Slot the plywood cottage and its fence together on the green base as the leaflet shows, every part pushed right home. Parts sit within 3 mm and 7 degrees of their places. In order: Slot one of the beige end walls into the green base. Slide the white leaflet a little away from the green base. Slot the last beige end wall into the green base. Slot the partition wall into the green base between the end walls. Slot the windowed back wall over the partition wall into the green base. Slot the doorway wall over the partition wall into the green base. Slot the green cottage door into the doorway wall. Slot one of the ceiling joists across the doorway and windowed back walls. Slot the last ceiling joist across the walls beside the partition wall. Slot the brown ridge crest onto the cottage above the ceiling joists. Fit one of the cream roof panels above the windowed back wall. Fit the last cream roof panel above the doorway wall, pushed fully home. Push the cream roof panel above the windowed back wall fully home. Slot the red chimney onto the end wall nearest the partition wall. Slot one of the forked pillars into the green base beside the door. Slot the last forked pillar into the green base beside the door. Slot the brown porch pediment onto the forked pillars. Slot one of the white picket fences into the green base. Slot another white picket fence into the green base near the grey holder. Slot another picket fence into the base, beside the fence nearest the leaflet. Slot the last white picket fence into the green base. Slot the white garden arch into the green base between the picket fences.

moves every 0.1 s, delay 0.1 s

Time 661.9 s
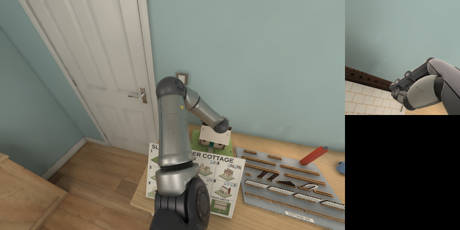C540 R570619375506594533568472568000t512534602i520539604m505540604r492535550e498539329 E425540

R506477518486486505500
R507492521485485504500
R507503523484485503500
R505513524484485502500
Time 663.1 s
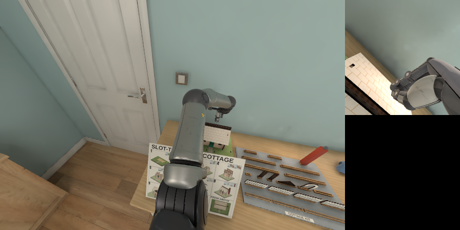C540 R574628394493598483530518594000t512533603i520539604m505540604r492535550e519551334 E425540

R499505500
hold
hold
hold
R494499501
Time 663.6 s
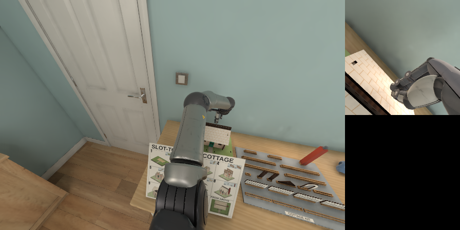C540 R574631394493598481528520594000t512534603i520539604m505540605r492535550e520555335 E425540

R488499503
R481500505
R477501506
R474502507
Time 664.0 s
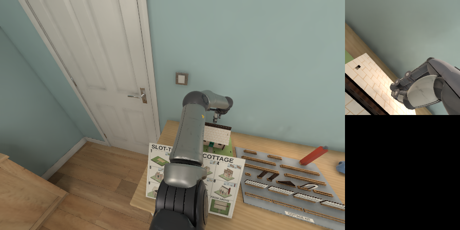C540 R571631395493598481528520594000t512534603i520539604m505540605r492535550e519553335 E425540

R474501508
R476502507
R479502506
R485504504
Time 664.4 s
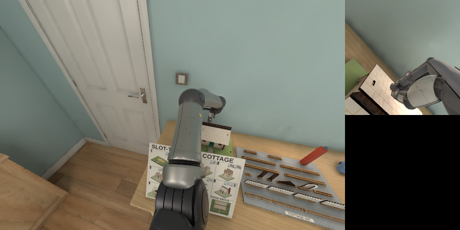C540 R562632398493598481528520594000t512534603i520539604m505540605r492535550e515551335 E425540

R491506502
hold
Rt500501499
hold
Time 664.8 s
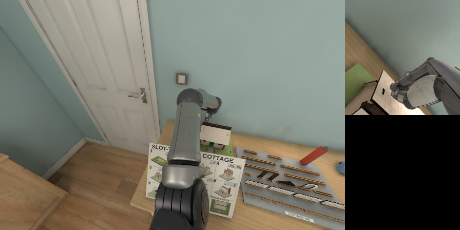C540 R559634399493598481528520594000t512534603i520539604m505540605r492535550e514551335 E425540

hold
R499500499
R499501499
R499502500
R500503500
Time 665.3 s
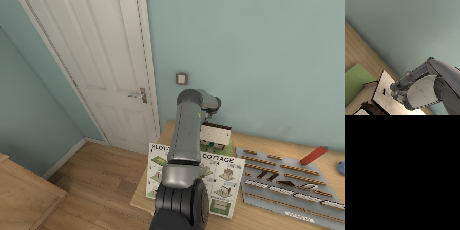C540 R559634399493598481528520594000t512533602i520539604m505540605r492535550e514552335 E425540

hold
R499501499
R498501498
R498501497
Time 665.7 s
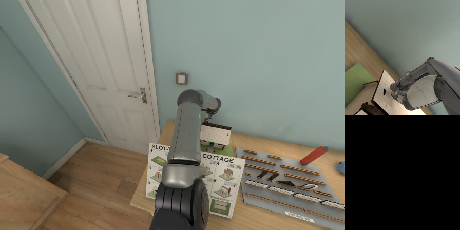C540 R559635399493598481528520594000t512533602i520539604m505540605r492535550e515552335 E425540

hold
R499500498
R499501498
R499501497t500502500
R499501497
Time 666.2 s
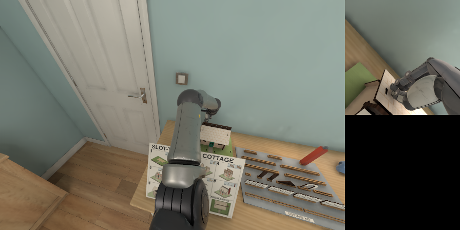C540 R559636399493598481528520594000t512534602i520539605m505540605r492535550e515552335 E425540

R499499499t501511496i499496498m499495497r500500501
Rt502520490i497491496m499490494r499500500
Rt503524486i496489494m499488492r500500498
Rt503522487i497491495m499490493
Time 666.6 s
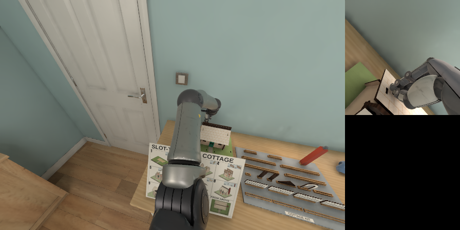C540 R559636399493598481528520594000t512537601i520537604m504539604r491535551e514552335 E425540

Rt502520488i497493496
Rt502519488i499491495m498491494r500501498
Rt502517489i503489496m498493496
R499500499t501510494i505494498m498497499r500501498
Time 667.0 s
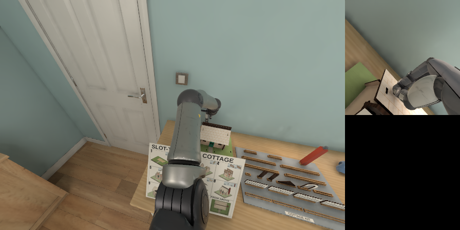C540 R559636399493598481528520594000t511537601i514540604m505538603r492535548e514552335 E425540

R499501499t499502497i505500500m497501501r500501498
R499502500t498495500i501505502m498504503
Rt498495500r500500501
R499501501m500504502r500499503
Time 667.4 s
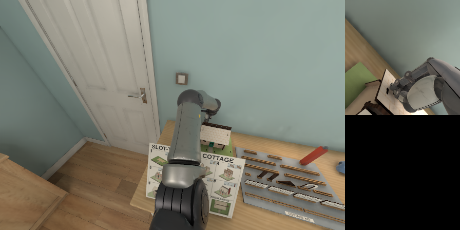C540 R559636399493598481528520594000t512535600i521540605m503540605r492537546e515552335 E425540

R500501500t500501500i500501500m500500499r500498504
R500501500t501505500i499498499m500497498r500499504
R500501500t501505501i499497499r500499503
Rt501505500
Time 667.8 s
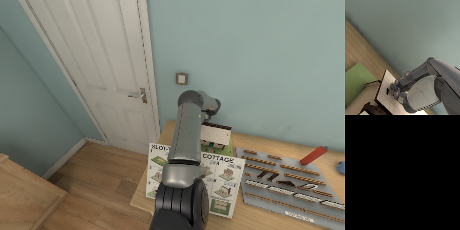C540 R559637399493598481528520594000t511535600i520539604m504541605r492535550e515553335 E425540

Rt501500501i500502501m501500500r499500500
R499500499t501500501r500500499
hold
hold
R499498499m500498499
